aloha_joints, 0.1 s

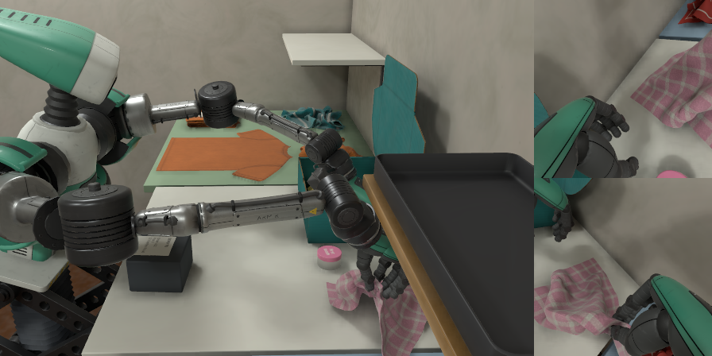R joints 117 37 -103 57 114 -55 -10, 725 -212 920, -5 11 -99, 89 46 1, 1, tips 15 33 124, 21 49 125, 6 50 126, -13 47 122, -28 49 109. L joints 115 14 -106 59 85 -52 37, 726 25 869, 0 0 -100, -97 25 0, 36, tips 14 -21 124, 21 -72 125, 4 -72 125, -12 -73 121, -28 -74 109. Torso joints 146. Base. Camera 609 -935 1418, -9 91 -40, 100 10 0
[2.006, 0.246, -1.855, 1.029, 1.475, -0.907, 0.637, 0.38, 0.014, -0.021, 0.124, 0.021, -0.072, 0.125, 0.004, -0.072, 0.125, -0.012, -0.073, 0.121, -0.028, -0.074, 0.109, 2.049, 0.646, -1.799, 0.996, 1.992, -0.955, -0.172, 0.01, 0.015, 0.033, 0.124, 0.021, 0.049, 0.125, 0.006, 0.050, 0.126, -0.013, 0.047, 0.122, -0.028, 0.049, 0.109, 0.146, 0.000, 0.000, 0.000]

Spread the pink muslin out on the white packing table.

[2.003, 0.241, -1.854, 1.019, 1.477, -0.907, 0.632, 0.38, 0.015, -0.021, 0.124, 0.021, -0.072, 0.125, 0.004, -0.072, 0.125, -0.012, -0.073, 0.121, -0.028, -0.075, 0.109, 2.049, 0.648, -1.807, 1.007, 1.976, -0.938, -0.158, 0.00, 0.020, 0.072, 0.105, 0.018, 0.026, 0.113, 0.005, 0.037, 0.119, -0.013, 0.047, 0.122, -0.028, 0.049, 0.109, 0.145, 0.000, 0.000, 0.000]
